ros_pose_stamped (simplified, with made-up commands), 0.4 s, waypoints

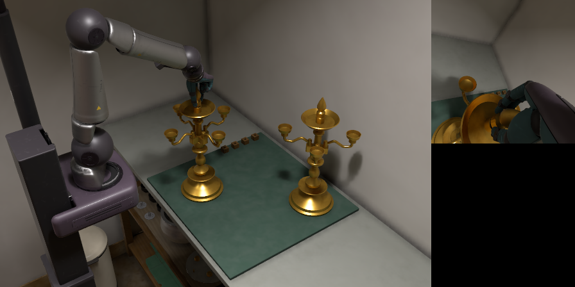R 464 117 402, -1 -1 -100, 72 70 -1, 20, tips 15 27 125, 24 61 125, 6 63 125, -10 41 57, -22 41 52. Base. Camera -223 -1135 1258, 42 69 -59, 84 -53 -3
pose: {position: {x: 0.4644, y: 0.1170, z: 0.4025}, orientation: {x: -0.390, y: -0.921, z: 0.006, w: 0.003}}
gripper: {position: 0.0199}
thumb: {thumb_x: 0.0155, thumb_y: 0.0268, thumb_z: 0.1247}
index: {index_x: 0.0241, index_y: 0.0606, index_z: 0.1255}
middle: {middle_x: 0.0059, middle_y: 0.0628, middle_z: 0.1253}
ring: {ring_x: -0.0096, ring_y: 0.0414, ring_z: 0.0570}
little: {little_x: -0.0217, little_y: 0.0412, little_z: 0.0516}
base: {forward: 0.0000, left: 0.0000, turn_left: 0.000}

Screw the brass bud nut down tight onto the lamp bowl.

pose: {position: {x: 0.4661, y: 0.1157, z: 0.4031}, orientation: {x: -0.607, y: -0.795, z: 0.002, w: 0.000}}
gripper: {position: 0.0049}
thumb: {thumb_x: 0.0155, thumb_y: 0.0373, thumb_z: 0.1217}
index: {index_x: 0.0231, index_y: 0.0563, index_z: 0.1243}
middle: {middle_x: 0.0058, middle_y: 0.0591, middle_z: 0.1241}
ring: {ring_x: -0.0106, ring_y: 0.0423, ring_z: 0.0561}
little: {little_x: -0.0215, little_y: 0.0417, little_z: 0.0511}
